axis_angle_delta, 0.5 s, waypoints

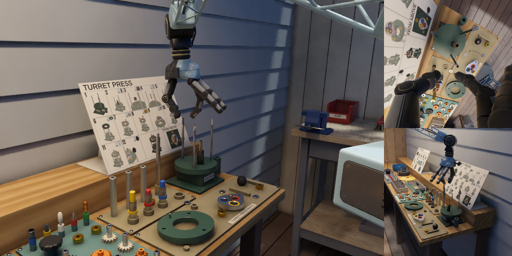R 878 89 272, -5 -6 -100, -71 -70 8, 32, tips 0 -29 176, 30 124 157, 0 26 178, -30 125 157. Camera -99 604 488, 85 -47 -24, -48 -88 2

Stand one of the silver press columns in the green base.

position: -2.8 11.3 -2.1; rotation: 0.35 0.37 0.86 0.9; gripper: 3.3; thumb: 0.0 0.0 0.0; index: 0.0 0.1 0.0; middle: 0.0 0.0 0.0; ring: 0.0 0.0 0.0
